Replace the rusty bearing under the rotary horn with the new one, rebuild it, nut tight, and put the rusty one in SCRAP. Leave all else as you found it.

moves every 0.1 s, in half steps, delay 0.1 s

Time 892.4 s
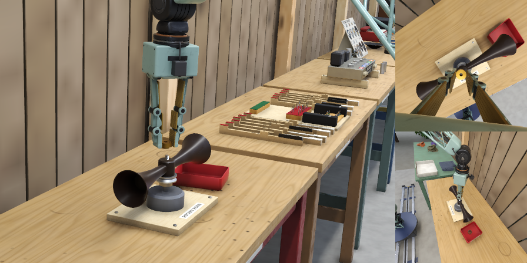C515 R486613655498600499587502549032e555471578

hold
hold
hold
R500508500
R500514500
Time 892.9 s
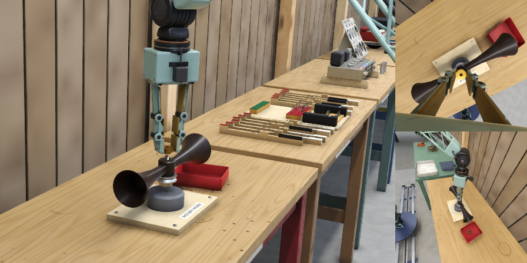C515 R487616656500600500587500549032e554472579

R500516502
R502514500
hold
R500504500
hold
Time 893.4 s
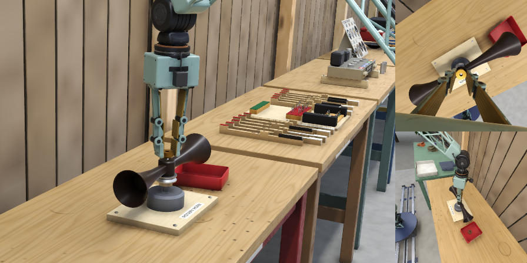C515 R487619656499600500587501549032e554473580

hold
R500504500500532500500
R500504500500566500500
R500504500500580500500
R500504500500582500500
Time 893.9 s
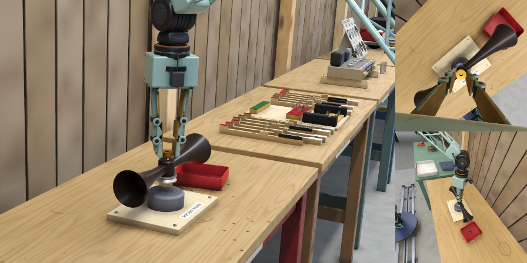C515 R487619656499600500598501519032e554473580

R500504500500582500500
R500504500498584500500
R500504500498584500500
R500504500500582500500
R500504500500582500500
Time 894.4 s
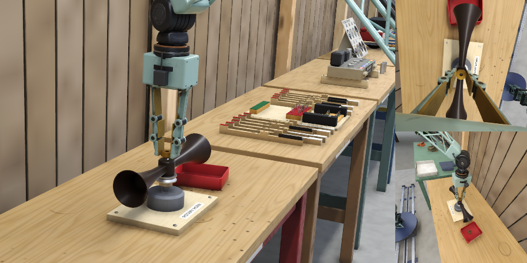C515 R487619656500600500583500445032e554473580

R500504500500584500500
R500502500500584500500
R500502500500582500500
R500502500500582500500
R500502500500582500500
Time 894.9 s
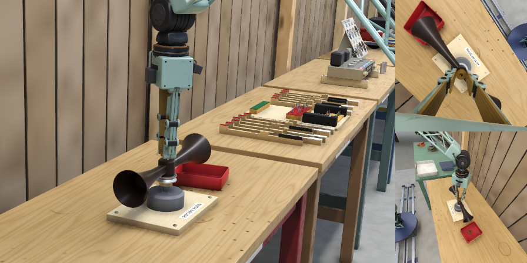C515 R486619656500600500520501402032e553473580

R502502500500582500500
R502502500500582500500
R502502500500582500500
R500502500500580500500
R500502500500580500500
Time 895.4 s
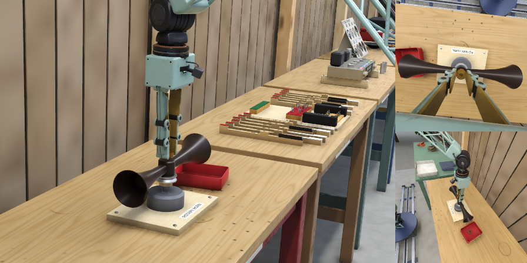C515 R487619656500600500444500417032e553474580

R502502500500582500500
R502502500500582500500
R502502498500582500500
R502502498500582500500
R502500498500582500500
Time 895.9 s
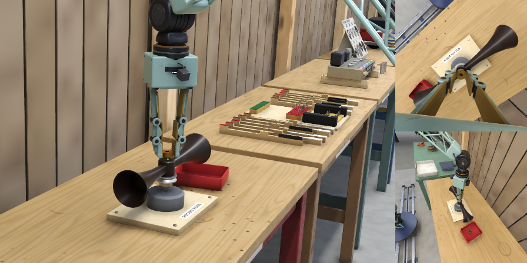C515 R487619656500600500402500480032e553474580

R502500498500582500500
R502500498500582500500
R502500498500580500500
R502500498500582500500
R500500498500582500500
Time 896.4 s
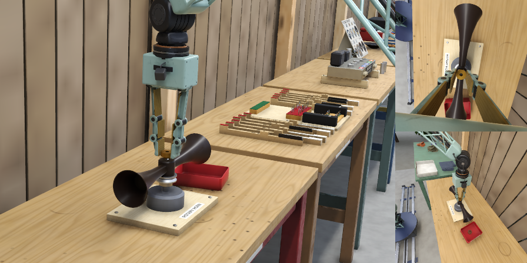C515 R487619656500600500416500555032e553474580

R500500498500582500500
R500500498500582500500
R502500498500582500500
R500500498500580500500
R500500498500580500500
